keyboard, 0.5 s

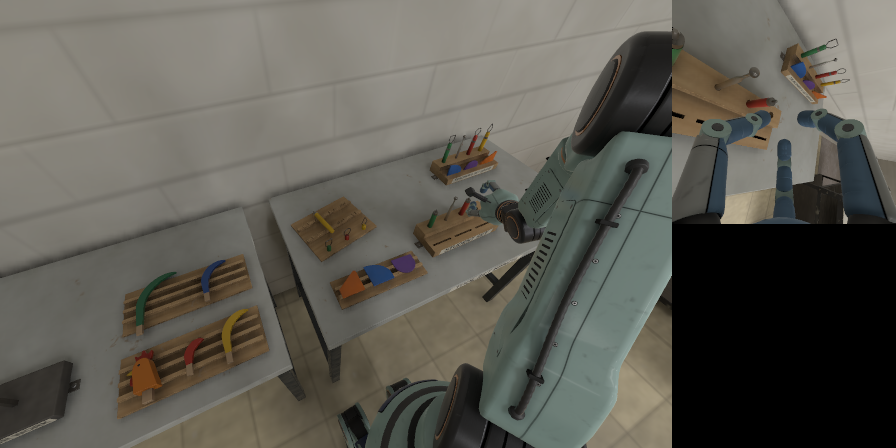R 434 547 555, 13 55 83, 83 -52 21, 36, tips 0 -26 147, 22 13 146, -23 14 146. Base. Camera 720, 0 76 65, 100 0 0

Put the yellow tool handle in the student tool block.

> a96 r14 w13 k17 q24 l30 middle 0 -1 0
